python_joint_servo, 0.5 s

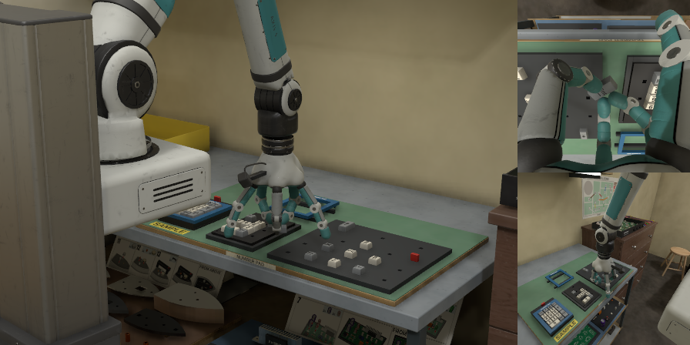R joints -6 35 124 0 21 -35, 473 47 63, 0 0 -100, 75 67 0, 14, tips 0 -17 133, 89 -29 145, 8 12 133, -8 12 133, -91 -29 145. Torso joints 743. Base. Camera -658 -990 640, 69 66 -29, 69 -72 0
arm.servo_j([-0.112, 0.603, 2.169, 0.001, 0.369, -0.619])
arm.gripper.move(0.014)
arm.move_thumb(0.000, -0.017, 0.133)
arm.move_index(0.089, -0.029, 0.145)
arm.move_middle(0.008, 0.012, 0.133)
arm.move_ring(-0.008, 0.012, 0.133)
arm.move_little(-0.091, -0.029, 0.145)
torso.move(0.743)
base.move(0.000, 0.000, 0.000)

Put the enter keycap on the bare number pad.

arm.servo_j([-0.178, 0.607, 2.157, 0.012, 0.371, 0.411])
arm.gripper.move(0.000)
arm.move_thumb(0.000, -0.010, 0.128)
arm.move_middle(0.010, 0.007, 0.130)
arm.move_ring(-0.010, 0.006, 0.130)
arm.move_little(-0.090, -0.029, 0.145)
